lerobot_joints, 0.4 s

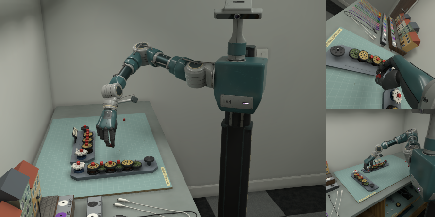R joints 67 117 -88 118 104 -33 -22, 328 -462 103, 0 0 -100, 97 22 0, 7, tips 15 35 124, 24 57 126, 6 57 126, -10 40 62, -21 39 56. Torso joints 682. Base. Camera 1489 213 702, -89 -34 -32, -35 94 -1
{"j1.pos": 66.6, "j2.pos": 117.4, "j3.pos": -88.0, "j4.pos": 117.7, "j5.pos": 104.3, "j6.pos": -33.0, "j7.pos": -21.8, "grip.pos": 7, "thumb_x.pos": 15.2, "thumb_y.pos": 35.5, "thumb_z.pos": 124.3, "index_x.pos": 23.5, "index_y.pos": 57.2, "index_z.pos": 125.9, "middle_x.pos": 6.1, "middle_y.pos": 57.3, "middle_z.pos": 125.5, "ring_x.pos": -9.8, "ring_y.pos": 40.5, "ring_z.pos": 62.2, "little_x.pos": -21.5, "little_y.pos": 39.4, "little_z.pos": 56.2, "t1.pos": 682.0, "forward.pos": 0.0, "left.pos": 0.0, "turn_left.pos": 0.0}

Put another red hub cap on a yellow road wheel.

{"j1.pos": 64.0, "j2.pos": 108.4, "j3.pos": -83.2, "j4.pos": 124.6, "j5.pos": 88.8, "j6.pos": -33.7, "j7.pos": -4.3, "grip.pos": 0, "thumb_x.pos": 15.3, "thumb_y.pos": 40.8, "thumb_z.pos": 123.4, "index_x.pos": 23.4, "index_y.pos": 55.3, "index_z.pos": 125.1, "middle_x.pos": 6.0, "middle_y.pos": 54.6, "middle_z.pos": 124.8, "ring_x.pos": -9.9, "ring_y.pos": 40.6, "ring_z.pos": 61.9, "little_x.pos": -21.2, "little_y.pos": 39.4, "little_z.pos": 56.8, "t1.pos": 680.7, "forward.pos": 0.0, "left.pos": 0.0, "turn_left.pos": 0.0}
